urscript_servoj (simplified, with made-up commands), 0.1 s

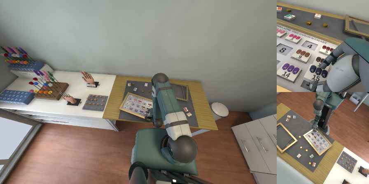R joints -16 77 135 -78 42, 377 125 54, 14 46 -88, 96 -28 0, 18, tips 15 24 124, 15 69 125, 7 44 63. Torso joints 807. Base. Camera 11 181 967, 56 6 -83, 11 -99 0
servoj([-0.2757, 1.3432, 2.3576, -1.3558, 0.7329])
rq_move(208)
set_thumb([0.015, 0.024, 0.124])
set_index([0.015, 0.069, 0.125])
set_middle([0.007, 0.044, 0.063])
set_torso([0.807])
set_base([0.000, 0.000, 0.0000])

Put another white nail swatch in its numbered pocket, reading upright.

servoj([-0.2980, 1.3785, 2.3291, -1.3617, 0.7350])
rq_move(249)
set_thumb([0.016, 0.030, 0.123])
set_index([0.016, 0.062, 0.124])
set_middle([0.007, 0.044, 0.064])
set_base([0.000, 0.000, -0.0002])
